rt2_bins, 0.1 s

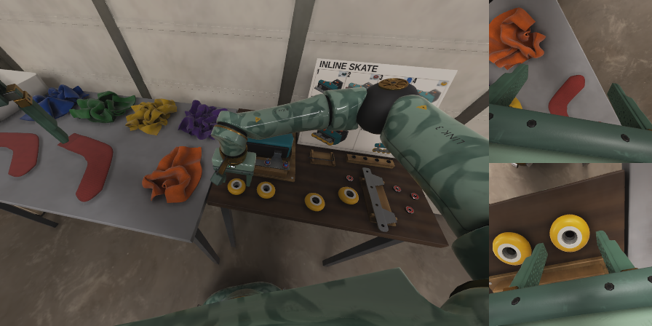R 448 -31 848, 1 -1 -100, 34 94 0, 68. L 398 320 1108, 0 0 -100, -45 89 0, 110. Base. Camera 160 -12 1315, 60 -10 -80, -16 -99 0

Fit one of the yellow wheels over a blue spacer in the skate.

0 128 128 122 128 128 128 97 128 128 128 128 128 128 0 128 128 128
